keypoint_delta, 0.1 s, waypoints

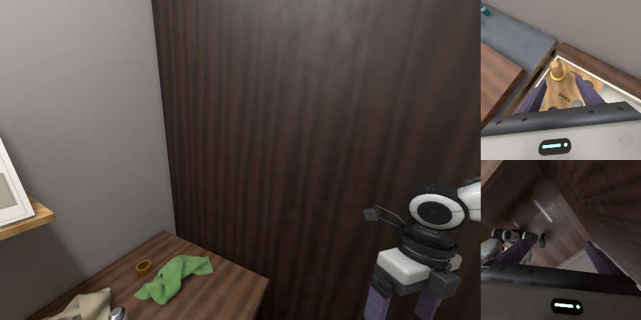R 313 398 252, 0 100 0, 97 0 25, 128. L -803 451 -350, -56 82 -10, -18 0 98, 75. Base. Head -14 14. Camera 1356, 0 25 97, 100 0 0

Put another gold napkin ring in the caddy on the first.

R500500500 L537489523505499512492501510 B499500500 E500503
